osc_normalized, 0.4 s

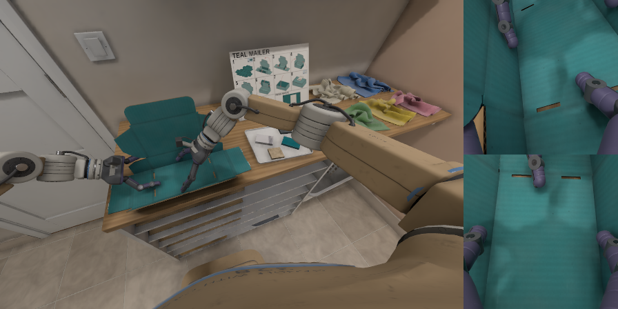R 441 62 34, -4 67 -74, 100 6 0, 118, tips 0 -66 147, 0 69 147. L 475 147 30, 10 -84 -53, -95 8 -31, 77, tips 0 45 146, 0 -48 147. Base. Camera 98 -21 482, 63 -19 -76, -28 -96 0

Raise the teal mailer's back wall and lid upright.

[-0.061, -0.374, 0.321, 0.063, -0.003, -0.093, -1.00, 0.000, 0.053, 0.014, 0.000, -0.004, -0.004, -0.004, 0.000, 0.003, 0.000, 0.000, 0.000, 0.02, 0.000, -0.011, 0.008, 0.000, 0.027, -0.006, 0.000, 0.000, 0.000]
